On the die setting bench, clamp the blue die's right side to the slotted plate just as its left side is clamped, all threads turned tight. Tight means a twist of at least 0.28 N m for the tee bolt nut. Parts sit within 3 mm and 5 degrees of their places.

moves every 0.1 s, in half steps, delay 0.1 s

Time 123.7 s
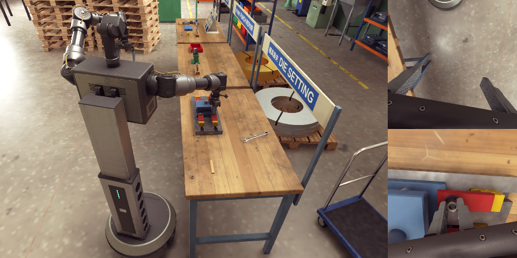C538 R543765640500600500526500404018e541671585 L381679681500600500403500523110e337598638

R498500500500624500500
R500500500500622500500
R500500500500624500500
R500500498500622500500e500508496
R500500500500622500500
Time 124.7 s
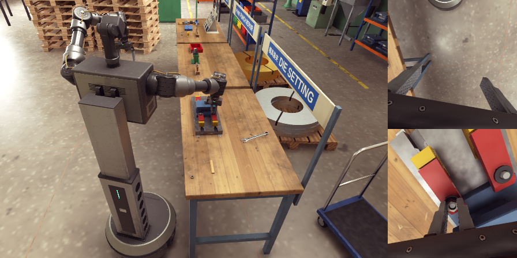C538 R543765640500600500406500534018e540676583 L381679681500600500403500523110e337598638

R502500500500616500500
R500500500500576498500e498506498
R500500500500530498510
hold
hold
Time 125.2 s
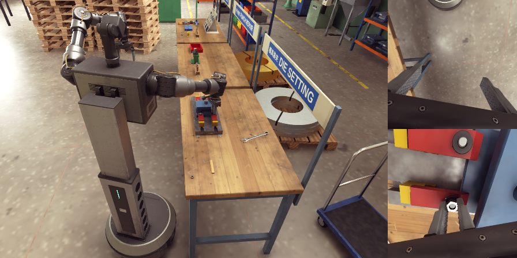C538 R543765639500600500456500590024e540677583 L381679681500600500403500523110e337598638

hold
R500500500500492500500
R500500500500452500500
R500498500500408500500
R500498500500384500500
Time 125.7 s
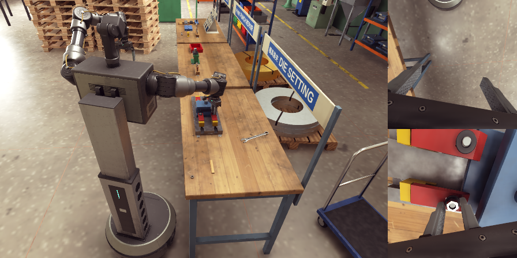C538 R543765639500600500445500583028e540676583 L381679681500600500403500523110e337598638

R500500500500378500500
R500500500500376500500e504478506
R500498500500376500500
R500498498500378500500
R498500498498378500500
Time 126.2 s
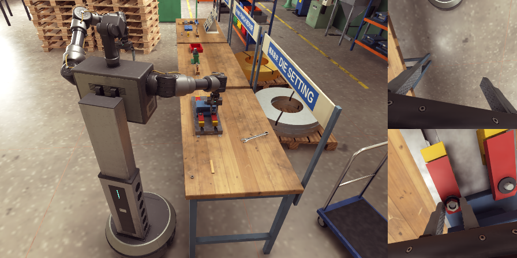C538 R543765640500600500400500492028e541672584 L381679681500600500403500523110e337598638

R500500500500376500500
R498500500500376500500e502476508
R500500500500378500500
R500498500500378500500
R500498500500378500500
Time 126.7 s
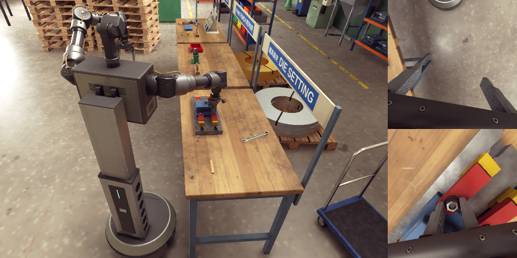C538 R543765639500600500461500408028e541666586 L381679681500600500403500523110e337598638

R500500500500378500500
R500500500500378500500
R500500500500376500500e494470516
R498498500500378500500
R498498500500378500500e494478512
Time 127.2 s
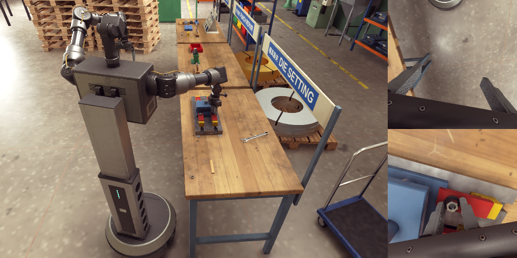C538 R543765640500600500564500423028e541661588 L381679681500600500403500523110e337598638

R500500500500376500500e498496502
R502500500500376500500e500504500
R500500498500378500500e502502498
R500500500500378500500e500500500
R500500500500378500500e500502498
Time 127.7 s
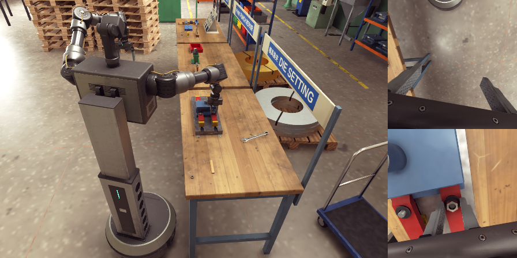C538 R543765640500600500598500521028e540658590 L381679681500600500403500523110e337598638

R500500500500384500500
R500500498500424500500
R498498500500468500482
hold
hold
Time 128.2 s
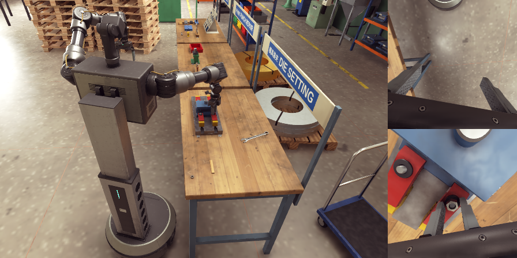C538 R543765639500600500556500583028e540657590 L381679681500600500403500523110e337598638

R500500500
hold
hold
R500500500500550500500
R500500500500598500500
R500500500500622500500
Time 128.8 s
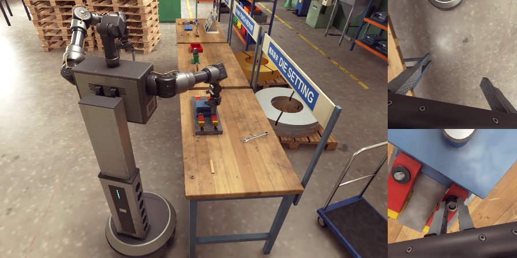C538 R543765640500600500573500569018e540658590 L381679681500600500403500523110e337598638

R500500498502622500500
R500500498502624500500
R500500498500622500500
R500500500500622500500
R500500500500622500500
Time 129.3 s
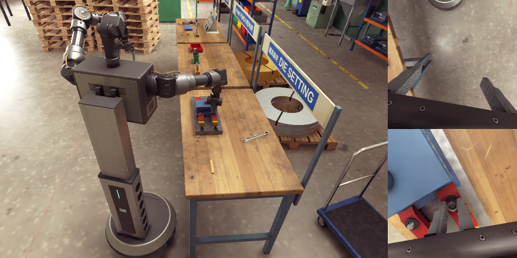C538 R543765639500600500595500468018e541664587 L381679681500600500403500523110e337598638

R500500500500622500500
R500500500500622500500
R500500500500622500500
R500500500500622500500
R500500500500624500500
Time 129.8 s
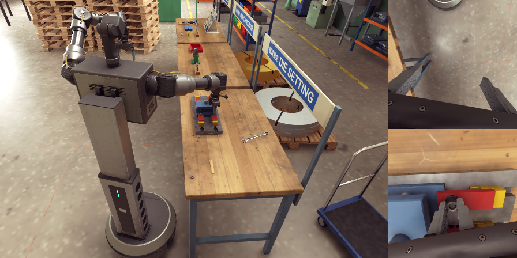C538 R543765640500600500516500401018e541670585 L381679681500600500403500523110e337598638

R500500498500624500500
R500500498500622500500
R500500500500622500500
R500500500500624500500e498506500
R500500500500622498500
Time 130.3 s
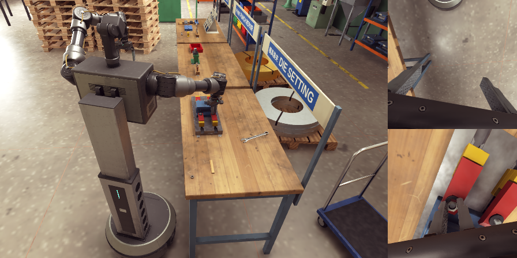C538 R543765640500600500413500450018e540676583 L381679681500600500403500523110e337598638

R500500500500622498500e500498500
R500500500500624500500
R500500500500624500500e500496502
R500500500500624500500
R500500500500622500500e500500500
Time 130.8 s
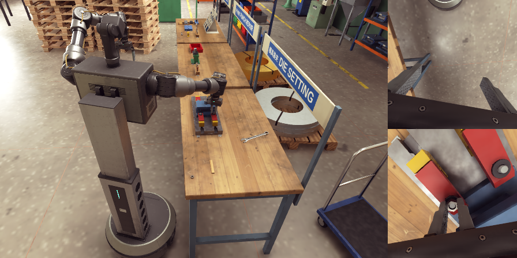C538 R543765640500600500410500544018e540676583 L381679681500600500403500523110e337598638

R500500500500614498500
R500500500500574498500
R500500498500532500510
hold
hold
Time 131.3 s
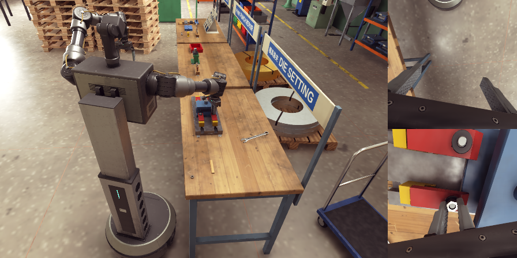C538 R543765639500600500457500590024e540677583 L381679681500600500403500523110e337598638

R500500500
R500500500500492500500
R500500502500450500500
R500500502500406500500e504480504
R500498500500382500500
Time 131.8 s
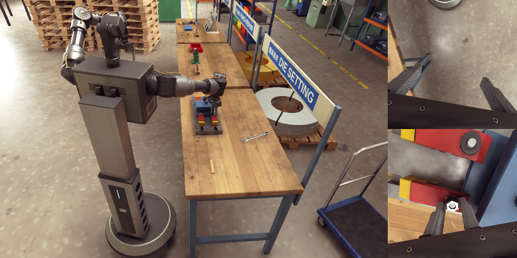C538 R543766640500600500437500578028e540677583 L381679681500600500403500523110e337598638

R500498498500378500500
R500498498500378500500
R500500500500378500500
R500500500500378500500
R498500500500378500500
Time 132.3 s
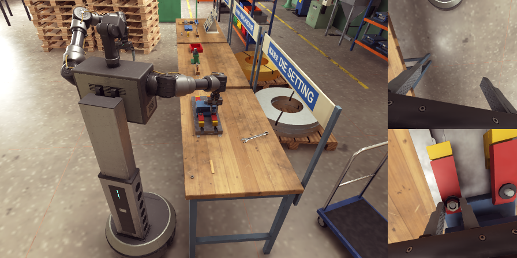C538 R543765640500600500402500481028e541672584 L381679681500600500403500523110e337598638

R500498500500376500500e502474508
R500500500500378500500
R500498500500376500500
R500500500500378500500
R500500500500378500500
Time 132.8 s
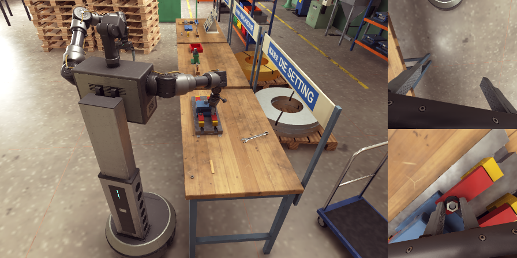C538 R543765639500600500472500404028e541667586 L381679681500600500403500523110e337598638

R500500500500378500500e496474512
R500498500500378500500
R498498500500376500500
R498500500500378500500
R500500500500378500500
